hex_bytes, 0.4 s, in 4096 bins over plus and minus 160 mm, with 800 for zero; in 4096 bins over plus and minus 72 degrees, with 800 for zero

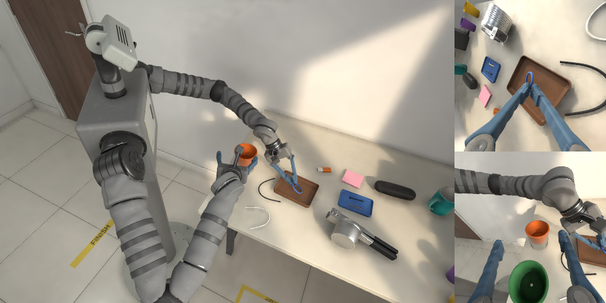R 51 753 694, 15 44 89, 99 1 -17, 124. L 289 888 701, 51 77 -38, -80 59 13, 2. Camera 944, 1 72 70, 100 -2 0

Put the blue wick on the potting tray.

8008008018008008000007E188A86C800800800FF0
